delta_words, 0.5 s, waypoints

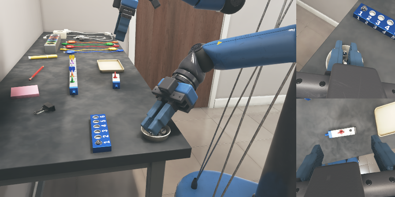R -90 134 832, -27 96 -4, -17 0 99, 94. L 22 280 476, -56 60 -57, -65 11 75, 15. Camera 1049, 2 40 91, 100 -6 0

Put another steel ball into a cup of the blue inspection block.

R right 0 L down 3 near 1 tipaway 0 close 4
